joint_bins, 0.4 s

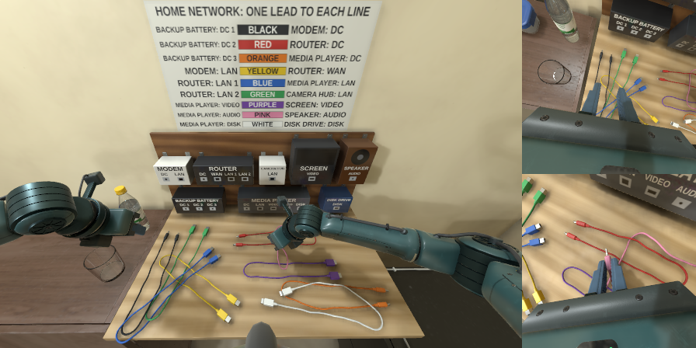R joints 60 33 -83 101 47 -59 33, 498 -48 70, 40 32 -86, 64 -77 0, 10. L joints 49 82 -51 134 61 -73 54, 413 319 216, 49 1 -87, 1 -100 0, 30. Torso joints 492. Base. Head 0 34. Camera 118 0 588, 83 0 -56, 0 -100 0

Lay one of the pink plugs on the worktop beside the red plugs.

134 113 118 106 163 148 60 1 128 128 128 128 128 128 128 69 128 128 128 128 128 128
